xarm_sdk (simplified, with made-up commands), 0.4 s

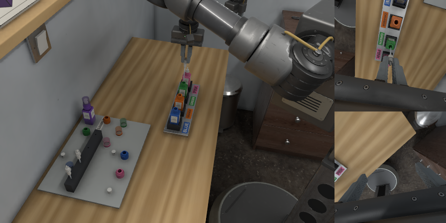R 541 -265 204, 0 0 -100, 0 -100 0, 110. L 506 100 211, 0 0 -100, 87 50 0, 10. Base. Camera -69 847 815, 48 -55 -68, -73 -68 3
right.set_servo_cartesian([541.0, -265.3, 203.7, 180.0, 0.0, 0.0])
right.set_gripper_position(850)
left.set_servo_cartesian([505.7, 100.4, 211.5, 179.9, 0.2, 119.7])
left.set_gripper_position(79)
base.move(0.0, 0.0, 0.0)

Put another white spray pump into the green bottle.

right.set_servo_cartesian([541.1, -265.3, 203.6, 180.0, 0.0, 0.0])
left.set_servo_cartesian([505.4, 100.3, 157.4, 180.0, 0.1, 119.7])
left.set_gripper_position(2)
base.move(0.1, 0.0, 0.0)
